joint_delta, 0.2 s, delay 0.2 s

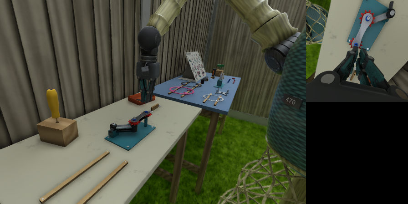R joints 143 29 23 122 -56 -45 -16, 621 -208 138, -1 -1 -100, 92 -40 0, 7. Torso joints 594. Camera 609 415 369, -2 -93 -38, -100 0 6

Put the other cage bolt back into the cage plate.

R474446522480522527592493
